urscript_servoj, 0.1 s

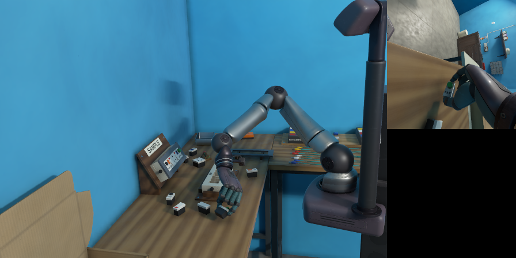R joints 24 56 79 105 -13 49 -116, 362 327 843, 21 44 -87, -90 43 1, 25, tips 15 18 124, 15 73 125, 6 44 65, -9 41 57, -21 40 52. Torso joints 529. Base. Camera -152 1365 1465, 49 -83 -28, -87 -49 -7
servoj([0.4256, 0.9857, 1.3731, 1.8374, -0.2209, 0.8472, -2.0282])
rq_move(188)
set_thumb([0.015, 0.018, 0.124])
set_index([0.015, 0.073, 0.125])
set_middle([0.006, 0.044, 0.065])
set_ring([-0.009, 0.041, 0.057])
set_little([-0.021, 0.040, 0.052])
set_torso([0.529])
set_base([0.000, 0.000, 0.0000])

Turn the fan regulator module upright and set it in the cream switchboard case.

servoj([0.3039, 0.8427, 1.2597, 1.7627, -0.1464, 0.8975, -1.7267])
rq_move(228)
set_thumb([0.016, 0.032, 0.122])
set_index([0.017, 0.059, 0.123])
set_middle([0.006, 0.045, 0.063])
set_ring([-0.010, 0.041, 0.057])
set_base([0.000, 0.000, 0.0002])
